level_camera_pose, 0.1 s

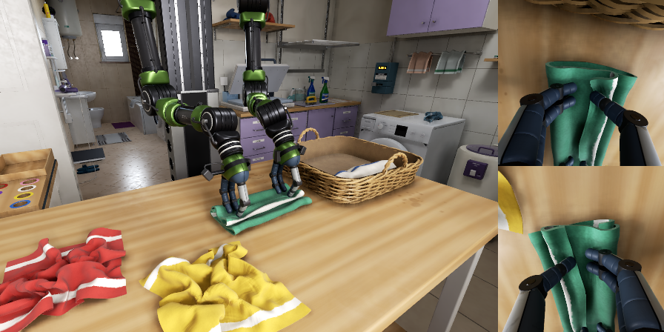R -34 356 598, 2 100 -3, -56 3 83, 14, tips 0 -16 146, 12 15 147, -12 15 147. L 112 356 711, 1 100 -2, 59 -3 -81, 19, tips 0 22 146, 12 -15 146, -12 -15 146. Base. Camera 1263, 0 36 93, 100 0 0
R491589399502600497444503583014t500500500i500500500m500500500 L528589428501600498559497419019t500500500i500500500m500500500 B500500500

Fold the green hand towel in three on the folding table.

R492589399502600498444503583015t500499501i500500499m500501500 L528589428501600498559497419049t500531502i500499500m500499500
